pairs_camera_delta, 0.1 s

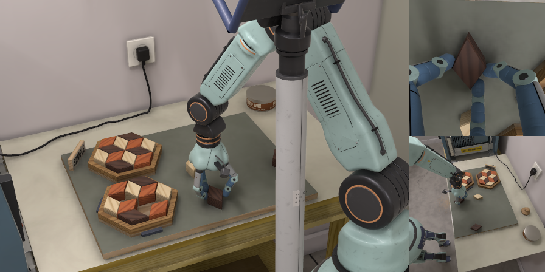R 12 138 1706, 2 84 55, -100 -4 9, 32, tips 0 -40 146, 13 9 146, -13 10 146. Base. Camera 1111, -1 -83 -55

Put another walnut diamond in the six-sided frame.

position x=+0 y=-4 z=-3 rotation rx=+0.0 ry=-0.2 rz=-0.1 grip=-15 thumb thumb_x=+0 thumb_y=+6 thumb_z=-1 index index_x=-3 index_y=-5 index_z=-2 middle middle_x=+3 middle_y=-5 middle_z=-2 | base forward=+0 left=+0 turn_left=+0.0
